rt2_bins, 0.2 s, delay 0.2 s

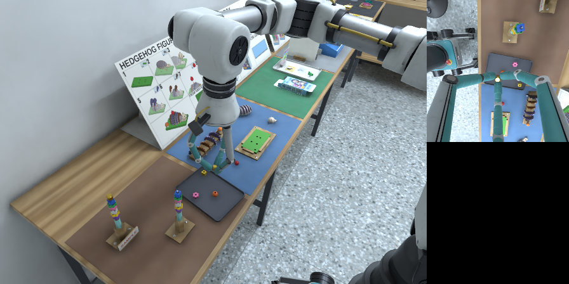R 476 18 178, 0 0 -100, 82 -57 0, 9, tips 0 -11 199, 9 6 199, -9 6 199. Camera 301 448 671, 29 -68 -67, -91 -42 4

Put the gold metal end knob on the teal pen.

0 139 148 129 128 129 155 255 128 128 128 128 128 128 128 128 128
